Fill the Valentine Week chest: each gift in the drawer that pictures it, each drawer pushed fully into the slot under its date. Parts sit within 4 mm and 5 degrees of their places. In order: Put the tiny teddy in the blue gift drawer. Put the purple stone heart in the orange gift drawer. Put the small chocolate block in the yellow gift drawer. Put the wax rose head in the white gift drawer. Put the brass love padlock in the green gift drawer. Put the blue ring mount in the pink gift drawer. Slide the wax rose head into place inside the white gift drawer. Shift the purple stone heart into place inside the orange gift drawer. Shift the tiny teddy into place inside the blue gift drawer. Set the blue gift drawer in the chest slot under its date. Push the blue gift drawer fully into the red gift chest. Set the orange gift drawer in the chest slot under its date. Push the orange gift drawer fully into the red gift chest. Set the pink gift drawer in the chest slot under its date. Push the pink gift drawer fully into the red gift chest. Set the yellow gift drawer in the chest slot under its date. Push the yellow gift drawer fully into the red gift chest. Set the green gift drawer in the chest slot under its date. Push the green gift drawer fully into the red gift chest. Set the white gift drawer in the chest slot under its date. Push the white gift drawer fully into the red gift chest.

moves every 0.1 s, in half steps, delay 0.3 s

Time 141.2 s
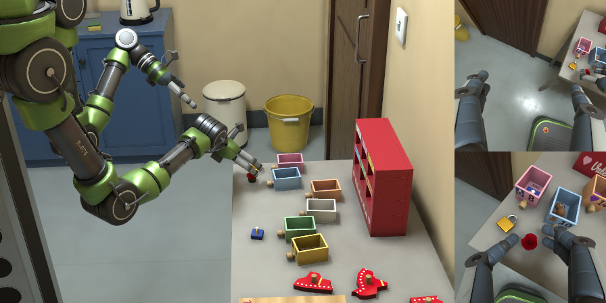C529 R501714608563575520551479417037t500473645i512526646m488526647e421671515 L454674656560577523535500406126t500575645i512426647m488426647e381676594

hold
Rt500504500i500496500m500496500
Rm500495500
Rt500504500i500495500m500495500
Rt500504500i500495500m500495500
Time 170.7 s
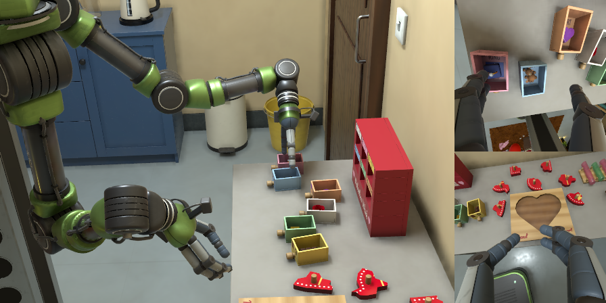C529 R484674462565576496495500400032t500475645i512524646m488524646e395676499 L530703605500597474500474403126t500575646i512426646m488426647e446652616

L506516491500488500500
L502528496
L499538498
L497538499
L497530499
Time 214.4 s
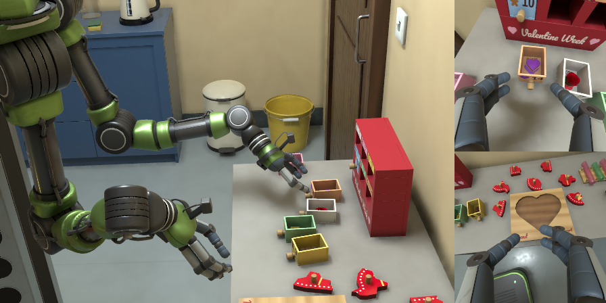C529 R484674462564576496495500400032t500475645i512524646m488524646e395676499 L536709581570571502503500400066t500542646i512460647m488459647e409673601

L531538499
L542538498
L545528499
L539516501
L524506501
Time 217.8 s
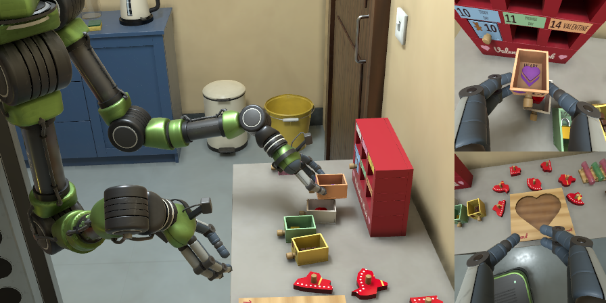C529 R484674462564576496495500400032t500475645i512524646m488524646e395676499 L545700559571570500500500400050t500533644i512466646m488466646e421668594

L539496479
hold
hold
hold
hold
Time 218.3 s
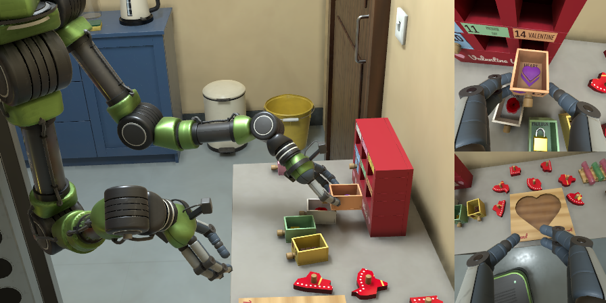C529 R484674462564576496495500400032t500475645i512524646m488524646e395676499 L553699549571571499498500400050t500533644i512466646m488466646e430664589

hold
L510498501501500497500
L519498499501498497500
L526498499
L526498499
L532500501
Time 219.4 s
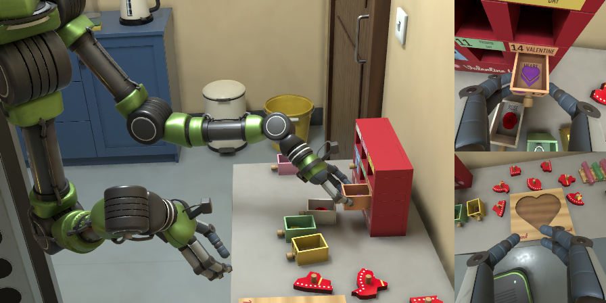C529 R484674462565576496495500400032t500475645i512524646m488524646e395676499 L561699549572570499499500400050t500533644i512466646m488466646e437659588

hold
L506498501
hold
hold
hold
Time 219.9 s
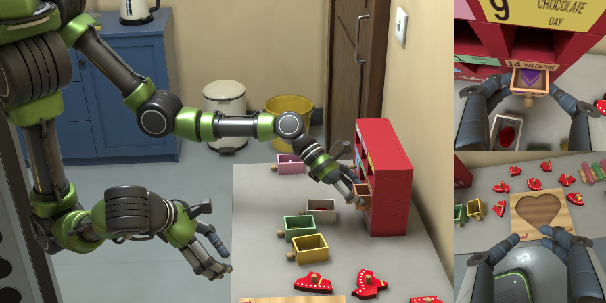C529 R484674462564576496495500400032t500475645i512524646m488524646e395676499 L567699549572570499499500400050t500533644i512466646m488466646e443655587

L498498501t500482496i500517497m500516497
Lt500494499i500506499m500506499
Lt500501500i500499500m500499500
Lt500502500i500498500m500498500
Lt500502500i500497500m500497500
Lt500503500i500496500m500496500
Li500497500m500497500
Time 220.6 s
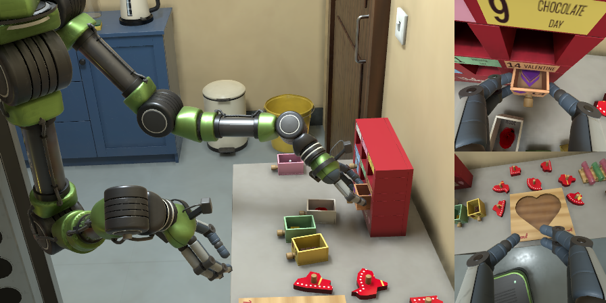C529 R484674462564576496495500400032t500475645i512524646m488524646e395676499 L567699549572570499499500400054t500535645i512464647m488464646e443654587

Lt500503500i500499500m500499500
L496498501
L484498501
L469498501t500501501
L453498502
L446498502t500496500i500504500m500504500
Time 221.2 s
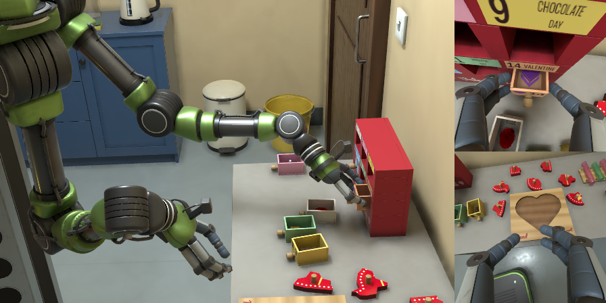C529 R484674462564576496495500400032t500475645i512524646m488524646e395676499 L567699549572570499499500400061t500539645i512461647m488461646e443655587

L455502494499502506500t500488500i500512500m500512500
L470504487501502512500t500488500i500512500m500512500
L487504487501502512500t500496500i500503500m500503500
L497502492t500488497i500510498m500509498
L506502498t500497500i500503500m500502500
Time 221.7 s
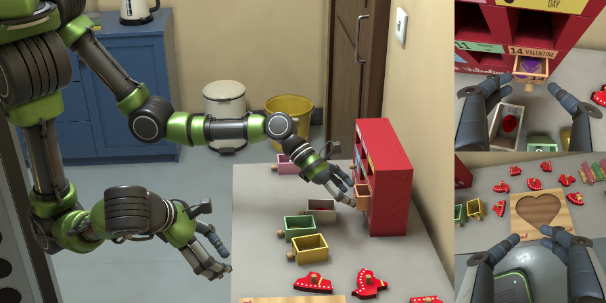C529 R484674462565576496495500400032t500475645i512524646m488524646e395676499 L559699548571571499499500400048t500533645i512468647m488468646e436660588

L514498500t500489497i500509498m500509498
L524496501t500504501i500499501m500499501
L530496502
L534498501t500506502i500496501
L534498501
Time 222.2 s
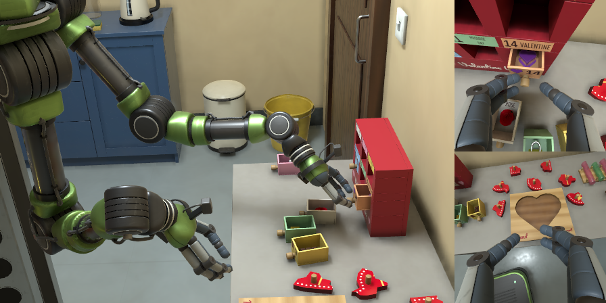C529 R484674462564576496495500400032t500475645i512524646m488524646e395676499 L559700547568574499498500400030t500523644i512476646m488475646e438658587

L529498500
L524496501
L517498501
hold
L506498501
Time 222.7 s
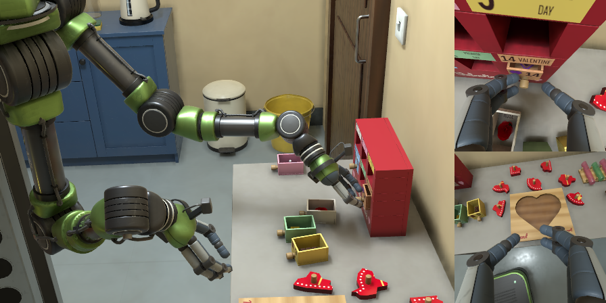C529 R484674462564576496495500400032t500475645i512524646m488524646e395676499 L566700547568574499498500400037t500527646i512474647m488474647e445652586

hold
hold
hold
L485496503
L467498505t500504500i500495501m500496500
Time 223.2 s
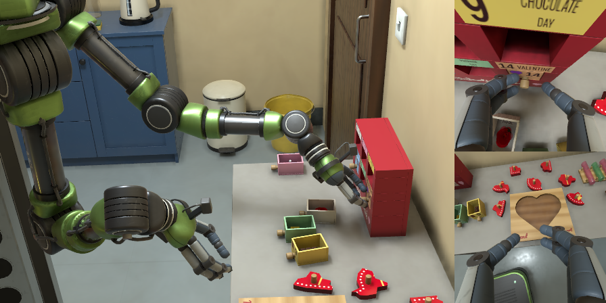C529 R484674462565576496495500400032t500475645i512524646m488524646e395676499 L568700547567574499498500400036t500527646i512474646m488474647e447651586

L437500518t500512500i500486500m500487500
L412502537t500515500i500484500m500485500
L404502569i500489500
L405506599
L412508621
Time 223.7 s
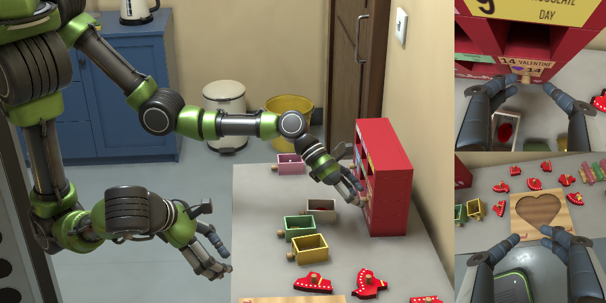C529 R484674462564576496495500400032t500475645i512524646m488524646e395676499 L563700548568574499498500400051t500535646i512466647m488467647e440657588

L416508630499500498500
L418508634
L418508634
L418508634
L418508634
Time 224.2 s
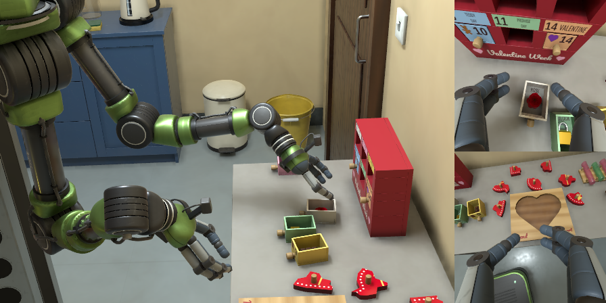C529 R484674462565576496495500400032t500475645i512524646m488524646e395676499 L546701567568573498498500400067t500543646i512459647m488459647e421669597

L419508635502500499500
L420508632
L420508632501500497500
L422510631
L426514624
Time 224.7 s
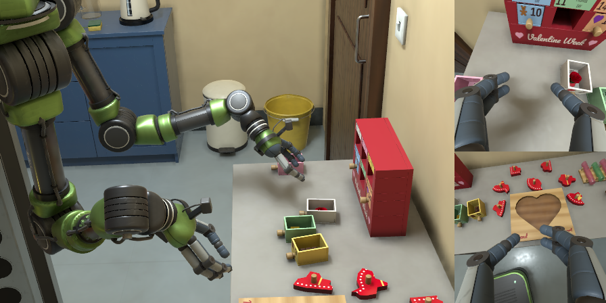C529 R484674462565576496495500400032t500475645i512524646m488524646e395676499 L531703593569573498498500400067t500543646i512459647m488459647e407674604

L433518609
L453524577
L471528543
hold
L494512506
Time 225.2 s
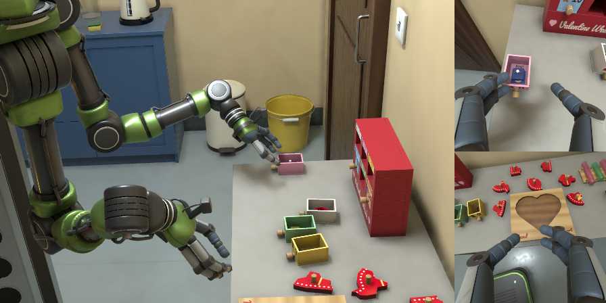C529 R484674462565576496495500400032t500475645i512524646m488524646e395676499 L517706617569572498497499400067t500543646i512459647m488459647e398675606

hold
hold
hold
hold
L506512498
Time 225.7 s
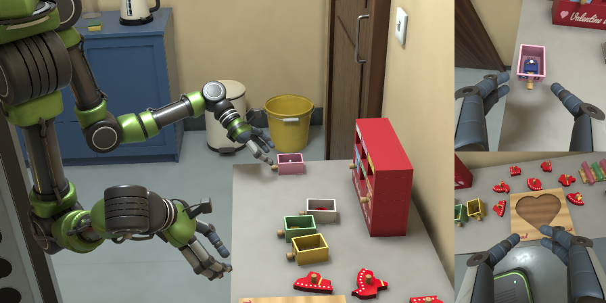C529 R484674462565576496495500400032t500475645i512524646m488524646e395676499 L515709621569572498498500400067t500543646i512459647m488459647e397675606

L515526497
L529534497
L544536497
L544526497
L537516497
L523506499
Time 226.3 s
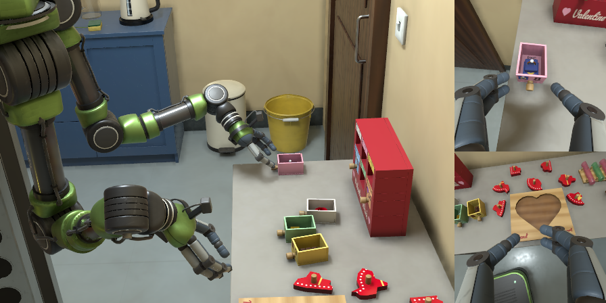C529 R484674462565576496495500400032t500475645i512524646m488524646e395676499 L518713621569572498498500400067t500543646i512459647m488459647e400675607

hold
hold
Lt500496500i500504500m500504500
Lt500493500i500506500m500506500
Lt500493499i500506499
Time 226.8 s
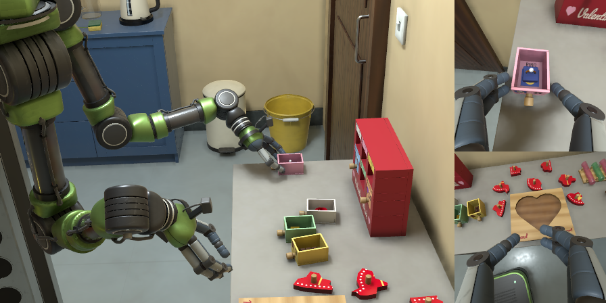C529 R484674462565576496495500400032t500475645i512524646m488524646e395676499 L524716620569572498498500400067t500543646i512459647m488459647e404674609

Lt500498500i500503500m500503500
Lt500495500i500505500m500505500
Li500505500m500505500
Lt500494499
Lt500484496i500512498m500512498
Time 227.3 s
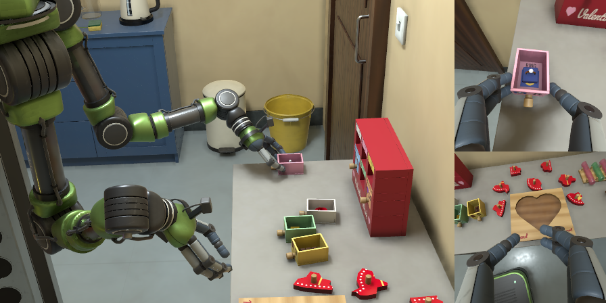C529 R484674462565576496495500400032t500475645i512524646m488524646e395676499 L524716620569572498498500400056t500537645i512464646m488464647e405674609

Lt500474492i500519495m500519495
Lt500474492i500521495m500521495
Lt500474492i500523494m500523494
hold
Lt500475493i500522495m500522495
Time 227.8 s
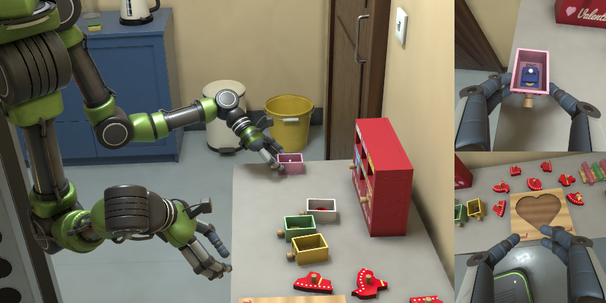C529 R484674462565576496495500400032t500475645i512524646m488524646e395676499 L524716620569572498498500400050t500533645i512466646m488466647e405674609

Lt500476493i500521495m500521495
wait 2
L497488499
L497476499
L499452498
L502430492
L512414468
L527410439
L540418409
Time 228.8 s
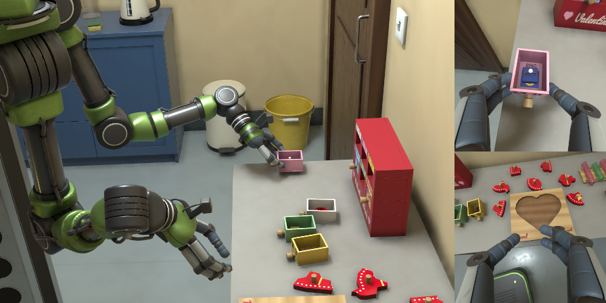C529 R484674462565576496495500400032t500475645i512524646m488524646e395676499 L524710620569572498498500400050t500533645i512466646m488466647e404674609

L548430389
L552440376
L553444371
L555446370
L555446370
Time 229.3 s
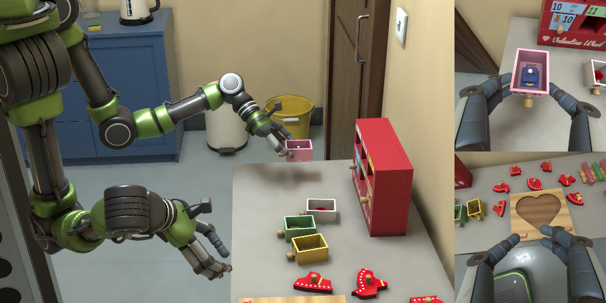C529 R484674462565576496495500400032t500475645i512524646m488524646e395676499 L530697606569572498498500400050t500533645i512466646m488466647e408673607

L556446371
L558448377499500498500
L563458400
L567468427
L561482457
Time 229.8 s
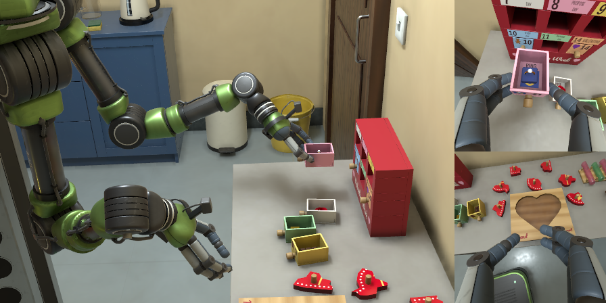C529 R484674462564576496495500400032t500475645i512524646m488524646e395676499 L542686579569572499498500400050t500533645i512466646m488466647e421669600

L546490479
L529494493
hold
hold
hold
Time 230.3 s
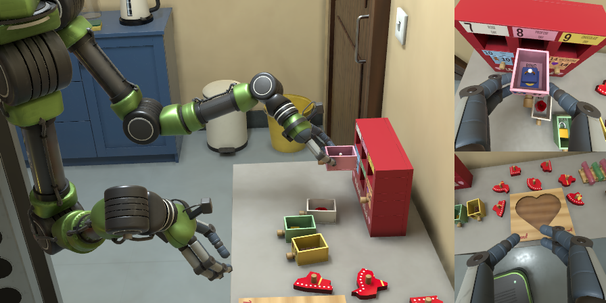C529 R484674462564576496495500400032t500475645i512524646m488524646e395676499 L552682570569572499498500400050t500533645i512466646m488466647e430664597

hold
L508500502502498499500
L517502501502496499500
L523502499t500477494
L526502499
L532500501
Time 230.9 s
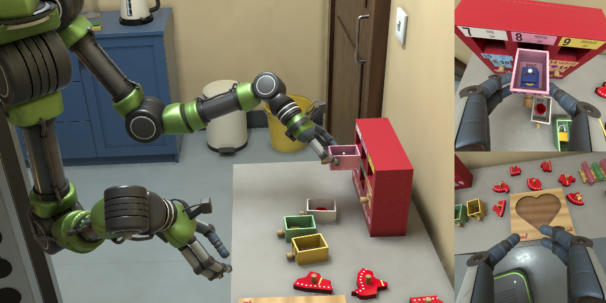C529 R484674462565576496495500400032t500475645i512524646m488524646e395676499 L554682570569572499498500400050t500533645i512466646m488466647e432663597

L539498501
L543498500
L546498501
L539498501
L529496500
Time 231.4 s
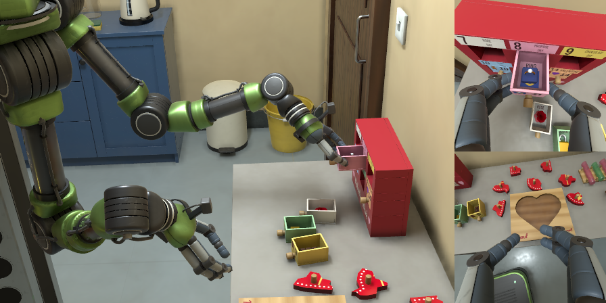C529 R484674462565576496495500400032t500475645i512524646m488524646e395676499 L560683569570572500500501400050t500533645i512466646m488466647e437660596

hold
hold
L501498502
hold
hold
